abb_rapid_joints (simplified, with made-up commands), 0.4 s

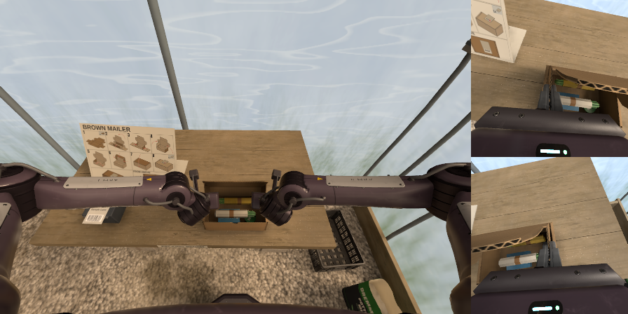R joints 70 39 -105 111 -48 -59 150, 478 -107 988, 60 -2 -80, -8 -100 -3, 2. L joints 70 40 -105 112 -46 -58 148, 479 110 988, 60 1 -80, 6 -100 3, 2. Torso joints 909. Base. Head 0 49. Camera 132 0 1616, 65 0 -76, 0 -100 0
T_ROB_R: MoveAbsJ [69.9,38.7,-105.1,111.4,-48.1,-58.7,150.5], v10, fine, tool0;
T_ROB_R: g_MoveTo 1.8;
T_ROB_L: MoveAbsJ [69.8,39.7,-105.3,111.7,-46.2,-58.4,148.1], v10, fine, tool0;
T_ROB_L: g_MoveTo 1.8;
Set_torso [908.7];
Set_base [0.0,0.0,0.0];
Set_head [0.0,49.3];

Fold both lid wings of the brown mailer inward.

T_ROB_R: MoveAbsJ [80.7,28.0,-139.7,112.2,-2.2,-73.1,136.6], v400, fine, tool0;
T_ROB_R: g_MoveTo 0.0;
T_ROB_L: MoveAbsJ [81.3,28.2,-141.3,112.3,1.8,-72.2,133.8], v400, fine, tool0;
T_ROB_L: g_MoveTo 21.8;
Set_torso [909.6];
